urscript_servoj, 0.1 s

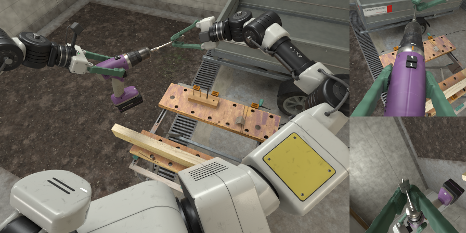R joints -25 107 65 91 -28 38 14, 698 -404 448, 56 74 -37, -47 -9 -88, 5. L joints 137 8 -79 73 -56 18 -91, 655 -159 442, 14 -75 -64, -98 -19 1, 55. Torso joints 397. Camera 52 -193 948, 53 -15 -83, -35 -94 -6
servoj([-0.4301, 1.8723, 1.1382, 1.5836, -0.4874, 0.6680, 0.2403]) # right
rq_move(246) # right
servoj([2.3877, 0.1347, -1.3702, 1.2658, -0.9835, 0.3152, -1.5817]) # left
rq_move(143) # left
set_torso([0.397])

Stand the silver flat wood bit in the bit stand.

servoj([-0.4196, 1.8651, 1.1282, 1.5549, -0.5028, 0.6826, 0.2207]) # right
rq_move(255) # right
servoj([2.3878, 0.1556, -1.3617, 1.2860, -0.9881, 0.3182, -1.5782]) # left
rq_move(163) # left
